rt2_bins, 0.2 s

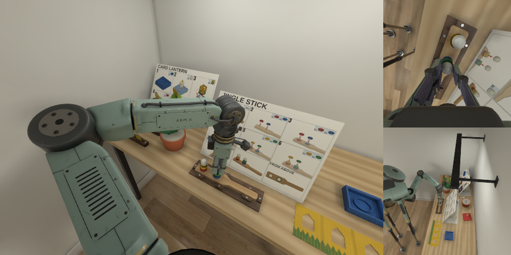R 596 -98 78, 0 0 -100, 98 -19 0, 24. Base. Camera 242 0 546, 78 0 -62, 0 -100 0

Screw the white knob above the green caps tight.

0 128 129 128 128 128 129 219 128 128 128
